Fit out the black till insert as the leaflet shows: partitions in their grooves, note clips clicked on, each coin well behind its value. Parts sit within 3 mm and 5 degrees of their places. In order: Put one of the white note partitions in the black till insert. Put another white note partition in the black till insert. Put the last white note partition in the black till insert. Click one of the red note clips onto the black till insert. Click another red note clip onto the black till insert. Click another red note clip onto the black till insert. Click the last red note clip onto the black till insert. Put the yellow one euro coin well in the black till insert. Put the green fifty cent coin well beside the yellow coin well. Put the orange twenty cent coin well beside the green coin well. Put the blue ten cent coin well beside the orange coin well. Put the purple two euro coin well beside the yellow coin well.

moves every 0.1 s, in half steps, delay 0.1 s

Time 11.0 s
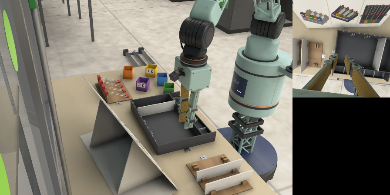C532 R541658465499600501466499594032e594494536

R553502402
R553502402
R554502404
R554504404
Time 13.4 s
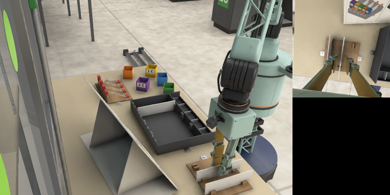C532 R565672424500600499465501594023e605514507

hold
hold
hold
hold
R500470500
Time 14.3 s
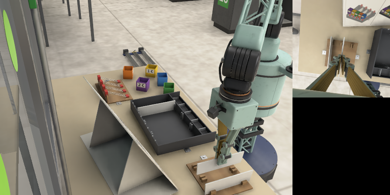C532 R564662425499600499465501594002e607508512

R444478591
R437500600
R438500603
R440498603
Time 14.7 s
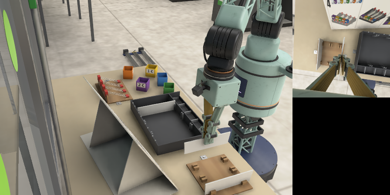C532 R553656442500600498465502594002e602499524

R440500603
R437500601
R439500601
R439500601
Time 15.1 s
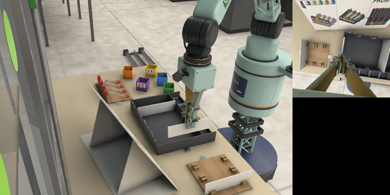C532 R541655463500600498465502594002e595493536

R439500601
R439500601
R442504596
R454516575
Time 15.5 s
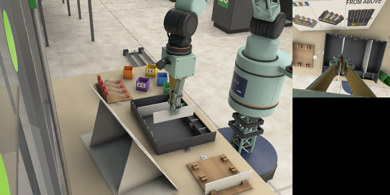C532 R530655481500600498465502594002e588490547

R470526548
R486522522
R496508506505500503500
hold
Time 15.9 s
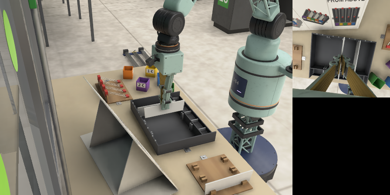C532 R521659496501600498465502594002e582490552

hold
hold
hold
R500512500
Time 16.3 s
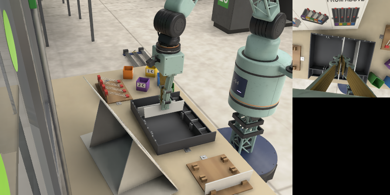C532 R521659496500600500465500594002e583491551

R500522500
R500528500
R502526499
R502530499
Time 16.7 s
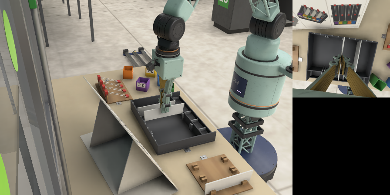C532 R521664496500600500465500594002e581493550

R500536500
R500536500
R500530500
R500518500
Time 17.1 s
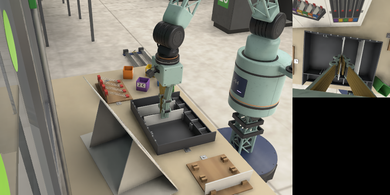C532 R521671496500600500465500594002e578496547

hold
hold
R500502500500500500514
hold
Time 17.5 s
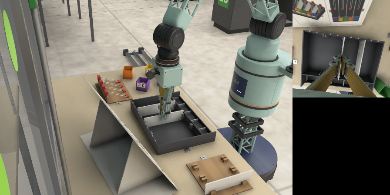C532 R521672495500600500465500594002e578497546

hold
hold
R500496500
R500472500
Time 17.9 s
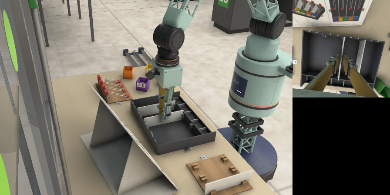C532 R521672496500600500465500594020e578497546

R503446495500500500512
R516430473
R530436445
R545462419
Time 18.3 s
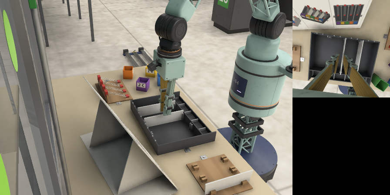C532 R523661492500600500465500594025e582492549

R552486404
R558504398
R558502398
R559500400497500499500
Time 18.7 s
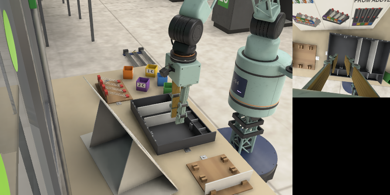C532 R534658473500600501466499594032e590493540

R557502400
R556502399
R556500399
R557502400
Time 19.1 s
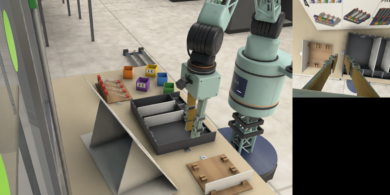C532 R546658452500600501466499594032e596498528

R559502400
R558502398
R556502399
R555504401
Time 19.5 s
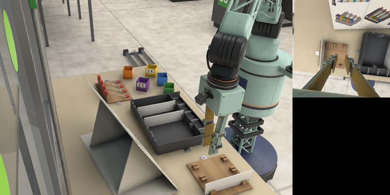C532 R556658434500600502466499594032e603505517

R554508404
R545518421
R531520443
R516516471
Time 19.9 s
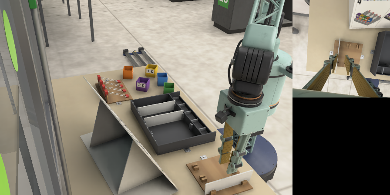C532 R567659414500600502466498594032e609514505

hold
hold
hold
R500522500
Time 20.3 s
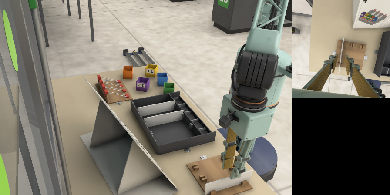C532 R569661411500600500466500594032e610516503

R500544500
R500558500
R501550502
R500528500
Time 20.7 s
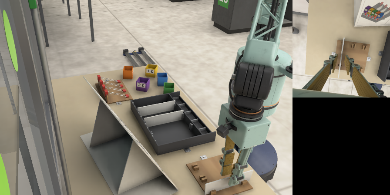C532 R569669411500600501466500594032e609519501

hold
hold
R501498502498500501468
hold
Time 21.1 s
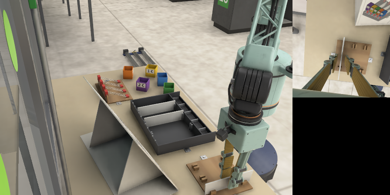C532 R569672411500600500466500594032e608521500

R500500500500500500500
hold
hold
hold
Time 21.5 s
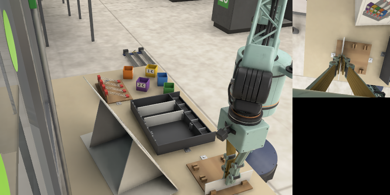C532 R569672411500600500466500594003e608521500

hold
hold
R500472500
R499444503
R491418516
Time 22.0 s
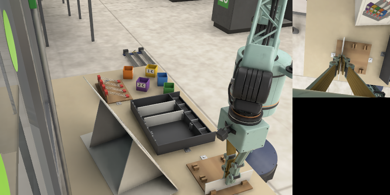C532 R569671411500600500466500594002e608520501

R477420533
R460444562
R448476583
R440498592
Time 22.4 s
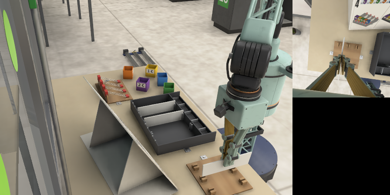C532 R566657415500600499466501594002e608509509

R441500594
R442498596
R441498594
R441498594
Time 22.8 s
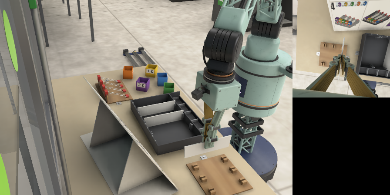C532 R554656434501600498466502594002e601502521

R441500594
R441500594
R439500595
R441500594
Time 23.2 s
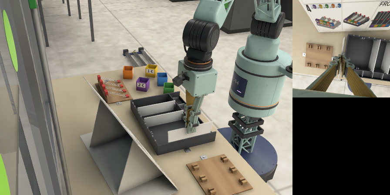C532 R541656456501600498466502594002e595497532

R445504588
R457516567
R472528543
R487522519
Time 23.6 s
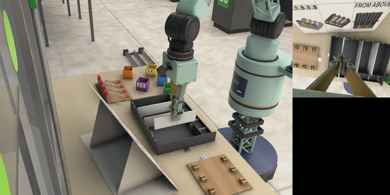C532 R529657474501600498465502594002e588494541

hold
hold
hold
R500512500
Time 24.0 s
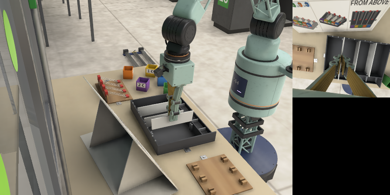C532 R528659477500600500466500594002e587495541

R500522500
R500528500
R502526499
R500530500
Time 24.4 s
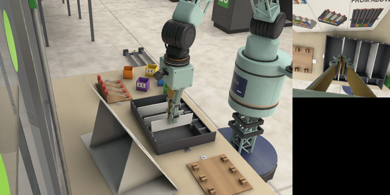C532 R528663477500600500466500594002e585497539

R500536500
R500536500
R500530500
R500518500
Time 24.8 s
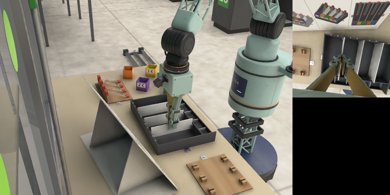C532 R528670477501600500466500594002e583500537

hold
hold
hold
R500502500501500502514
